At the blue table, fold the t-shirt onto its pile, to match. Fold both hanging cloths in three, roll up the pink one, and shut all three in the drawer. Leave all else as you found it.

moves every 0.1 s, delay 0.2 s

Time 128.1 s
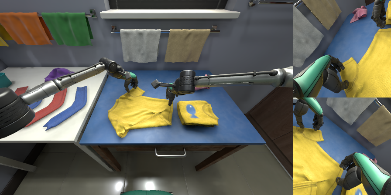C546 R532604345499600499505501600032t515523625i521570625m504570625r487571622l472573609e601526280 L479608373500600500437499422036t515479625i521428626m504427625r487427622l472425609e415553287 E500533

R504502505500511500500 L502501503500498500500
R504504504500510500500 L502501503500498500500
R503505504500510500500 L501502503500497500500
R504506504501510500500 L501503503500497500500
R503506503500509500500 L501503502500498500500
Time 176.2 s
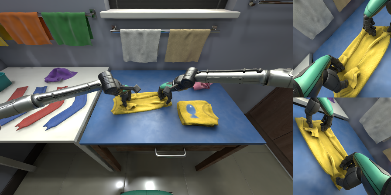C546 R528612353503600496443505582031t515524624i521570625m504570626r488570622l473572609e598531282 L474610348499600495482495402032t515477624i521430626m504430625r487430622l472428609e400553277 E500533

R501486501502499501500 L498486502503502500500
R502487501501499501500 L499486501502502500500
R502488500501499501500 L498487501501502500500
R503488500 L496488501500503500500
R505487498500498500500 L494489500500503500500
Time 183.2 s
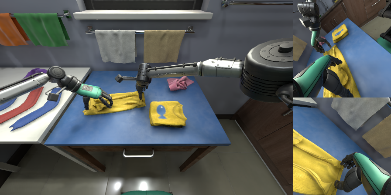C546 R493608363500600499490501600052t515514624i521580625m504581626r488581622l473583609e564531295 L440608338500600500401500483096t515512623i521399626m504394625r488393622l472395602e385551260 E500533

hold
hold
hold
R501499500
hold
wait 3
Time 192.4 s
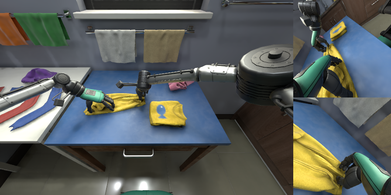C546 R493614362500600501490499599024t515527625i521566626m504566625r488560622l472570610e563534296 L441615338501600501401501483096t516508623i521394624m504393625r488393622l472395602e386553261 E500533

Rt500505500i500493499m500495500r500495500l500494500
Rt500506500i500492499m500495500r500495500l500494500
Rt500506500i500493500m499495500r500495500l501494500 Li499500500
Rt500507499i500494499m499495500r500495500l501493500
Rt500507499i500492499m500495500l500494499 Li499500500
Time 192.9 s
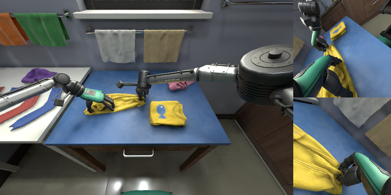C546 R493614362500600501490499599010t515533625i521558626m505558625r488552622l472561610e563534296 L441615338501600501401501483096t516508623i521394624m504394625r488393622l472395602e386553261 E500533

Rt500507499i500492498m500495500l500494499 Li501500500
Rm500495500l500494500 Li501500500
Rt500506500i499497499m500495500
Rt500508498i499495498m500499500 Lm500500501
Rt502523491i498487494m501496497 Lm501500500
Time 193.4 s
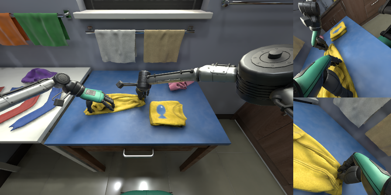C546 R493614362500600500490500599000t515537625i522550626m504551625r488547622l472551609e563534296 L441615338501600501401501483096t516508623i521395624m504394625r488393622l472395602e386553261 E500533

Rt504536483i497480491m501492495
Rt506541478i497478489m501490495
Li500498499
hold
Lm499500500
Li500496499
hold
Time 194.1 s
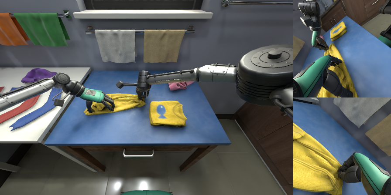C546 R493615362500600500490500599000t514540625i521549625m504549625r488547622l472549610e563534296 L441615338501600501401501483096t516508623i521396625m504394625r488393622l472395602e386553261 E500533

hold
hold
Lt501500500i500501501
R501504500t506539478
hold
hold
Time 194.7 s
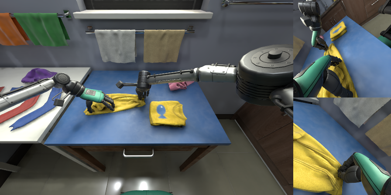C546 R493615362500600500490500599000t514540625i521549625m504549625r488547622l472549610e563534296 L441615338500600501401501483096t516508623i521393624m504393625r488393622l472395602e386553261 E500533

Lm500500501
hold
hold
Li500498499
Lt499500500
Li500498500
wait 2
R501505500
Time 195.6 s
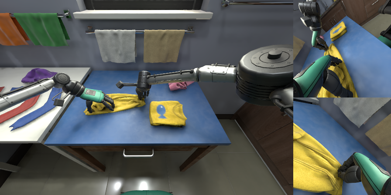C546 R493615362500600500490500599000t514540625i521549625m504549625r488547622l472549610e563534296 L441615338501600501401501483096t516508623i521396625m504394626r488393622l472395602e386553261 E500533

Lm500500499
hold
hold
Lt501500500
hold
Lm500501501
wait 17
R500498498 Lt499495502i500504502m500506501r500505500l500503502
R499492497500501500500 L500502499t499496501r500504500
R499487496 L500502497499501500500m500506500
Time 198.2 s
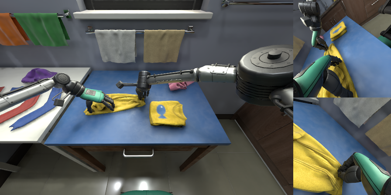C546 R493615362500600500490500599000t514540625i521549625m504549625r488547622l472549610e563534296 L441615338501600501401501483096t516508623i521394624m504394625r488393622l472396602e386553261 E500533

R498485495500501500500 L499502496m500505500
R498486493 L499502496499501501500m500505500
R498489493500501500500e501490499 L500502496500501501500
R499491493500501500500 L500502495t501500500
R499492493 L500502494500501500500m501502501
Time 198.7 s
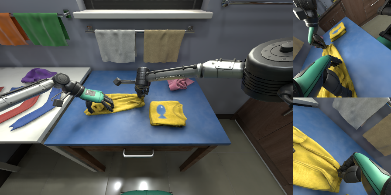C546 R492608359500600500491500600000t514541625i521549625m504549625r488547622l472549610e565531295 L441615337501600500401501484091t514504624i521398625m504399625r488397622l472398604e385553261 E500533

R498492492500501500500 L499502493499502500500t502500500
R498493491 L499502493m501501501
R498494490499501500500 L499502493499501501500
R499494490 L500502492500501501500m501500500
R498494490500501500500 L500502491500502501500
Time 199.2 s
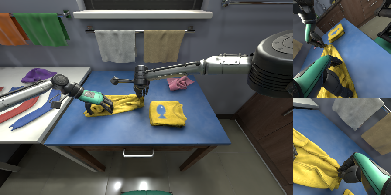C546 R492605355500600500493500600000t514541625i521549625m504549625r488547622l472549610e566527295 L441615335501600500401501486091t515505624i521398625m504399625r488397622l472398604e384552259 E500533

R499494489 L499502491
R499494488500502500500 L499502491499502500500
R499495488 L500502490499502500500
R498495487e498492499 L500502489499502501500
R498495486500501499500e500491498 L499502489499502501500m500500501
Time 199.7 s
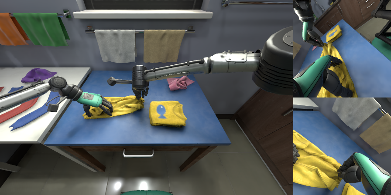C546 R491602349500600500495500600000t514541625i521549625m504549625r488547622l472549610e567525294 L441615331501600501401501489091t516505624i521398625m504398625r488397622l472398604e383552257 E500533

R498495486 L499502488499502501500
R498497485499502500500 L499502487499502500500
R498497485 L499502487500503500500i501500500m500501500
R499497484500502500500 L499502487
R499498483 L500502487499502501500
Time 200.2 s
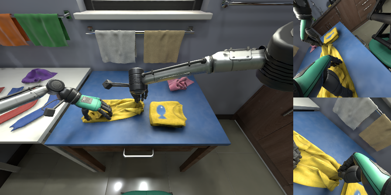C546 R490600343500600500497500600000t514541625i521549625m504549625r488547622l472549610e568522294 L441615326501600500400501491092t516505624i521398625m504397626r488397622l472398604e381551254 E500533

R499498482500501500500 L499501486499502501500
R498498483500501500500e500495499 L499502485499503501500
R499499484500502500500e498494499 L499502486
R499500489 L500502490499502500500
L500502495m501501500
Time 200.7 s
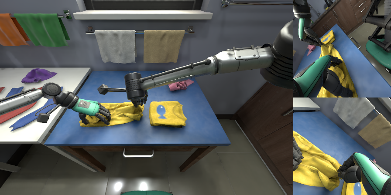C546 R489599333500600500500500600000t514541625i521549625m504549625r488547622l472549610e568521293 L440615319500600500400500496092t516505624i522398625m504398625r488397622l472398604e379550250 E500533

Li499500500
R500500500
L500501499500500501500
Li500501500
hold
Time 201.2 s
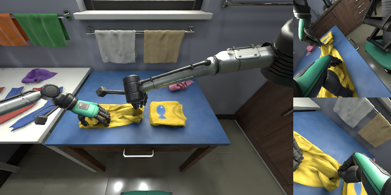C546 R489599332500600500501500600000t514541625i521549625m504549625r488547622l472549610e568520293 L440615318501600500400501497092t516505624i521398625m504398625r488397622l472398604e378549248 E500533

R500499500 L499498500t500502499i500498499m501498500r500497500l500498499
R500498501 L499492500t500503499i500496499m501496501r500496500l500497498
R500496501 L500485500i500496499m500495501
R500495501 L500479500t500505500m500497500
R500495500 L500478499t499505500m499500499
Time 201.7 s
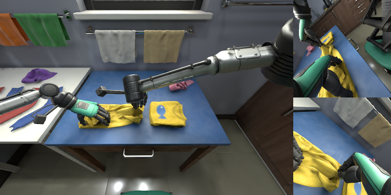C546 R489599332500600500500500600000t514541625i521549625m504549625r488547622l472549610e568520293 L440613317500600500400500497096t516507623i521395624m505395626r488394622l472397603e378549248 E500533

R500495501 L500480500i500501500
L500486500
R500498500 L500493500
hold
hold
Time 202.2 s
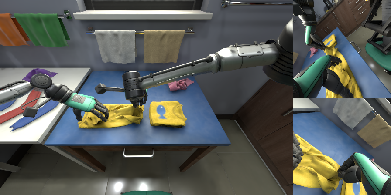C546 R489597332500600500501500600000t514541625i521549625m504549625r488547622l472549610e568519293 L440604317500600500400500497096t515512623i521395624m504394625r488393622l473398604e378546247 E500533

hold
R500500500
R502497500 L499498500t500495501i500510501m500507500r500506500l500505503
R506492500500499500500 L497494500t500489501i500516501m500512500r500511500l500510505
R509487501 L496491501t500488501i500515501m500513501r500511500l500511505
R510486500 L496489502t500487500i500513500m500513500r500511500l500511503
R510486500500499500500 L496490502t500488500i500513500m500512500r500511500l500512501
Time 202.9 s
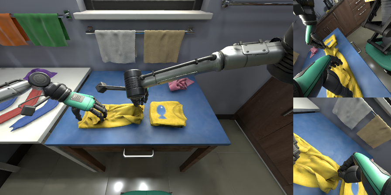C546 R491595332500600500500500600000t514541625i521549625m504549625r488547622l472549610e570518292 L439603317500600500400500497084t515504624i521408625m504403625r488402622l473406608e378546247 E500533

R511487501 L496490502t500488500i500512500m500512500r500511500l500511500
R511488501 L497491502t500488500i500505500m500512500r500511500l500502499
R512488501500499500500 L497491503t500497500m500501500r500510500l500502500
R512489500e510492495 L498492503t501486498i500508499m500503499
R512492500 L498492504t500498500i500502500m500503500r500502500
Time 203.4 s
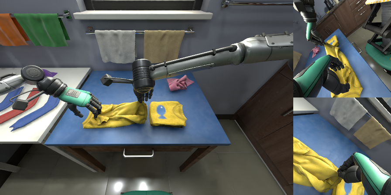C546 R496588332500600500499500600000t514541625i521549625m504549625r488547622l472549610e576515290 L437598319500600500400500497048t515486624i521423625m504422625r488419622l473420609e377545247 E500533

R513494500 L499493503t500498500i500501500m500502500r500501500
R513496500500499499500 L499494503t501487498i500506499m500505500
R514497500 L500495503t500501500i500499500m500501500
R514499500 L500496504
R514499500500499500500 L501496505t499508501
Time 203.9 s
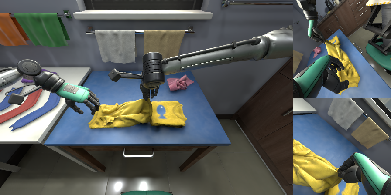C546 R502585332500600500497500600000t514541625i521549625m504549625r488547622l472549610e582513287 L437594320500600500400500497032t516474623i521430625m504425625r488424622l473422610e378545248 E500533

R514500500 L501496505
R515500500 L502495505
R516500500 L502495505
R516499500e513498492 L502496506
R516499500500499500500 L503496507
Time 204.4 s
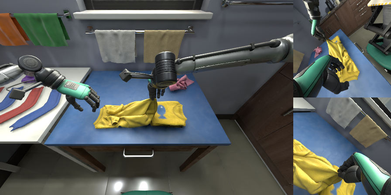C546 R509585332500600500496500600000t514541625i521549625m504549625r488547622l472549610e589513284 L437592323500600500400500497041t515481624i521426625m504425625r488424622l473422610e379545250 E500533

R517500500 L503496507
R518501500 L504496507
R518500500 L505497507e503498507
R518499500 L505497508
R518500500500499500500 L505497508
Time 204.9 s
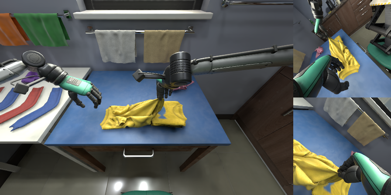C546 R518585332500600500495500600000t514541625i521549625m504549625r488547622l472549610e597514280 L439591326500600500400500497041t515481624i521426625m504425625r488424622l473422610e380546253 E500533

R519501499 L506498509
R519501500 L506498509
R520500500e514500487 L507498509
R520500500 L507498509
R520500500 L507499510
